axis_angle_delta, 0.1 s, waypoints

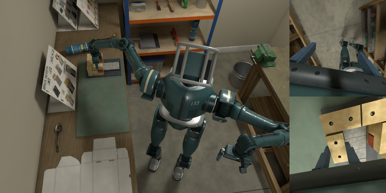R -213 -720 111, 0 -1 -100, -89 -46 0, 38. L 353 297 377, 0 0 -100, 0 -100 0, 110. Base. Camera 903 32 1478, -57 -18 -80, -33 94 2

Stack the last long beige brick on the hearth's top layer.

right position: -0.1 0.2 -0.4; rotation: 0.92 -0.19 -0.35 1.0; gripper: 2.8
left position: 0.0 0.0 0.0
base: 0.0 0.0 0.0
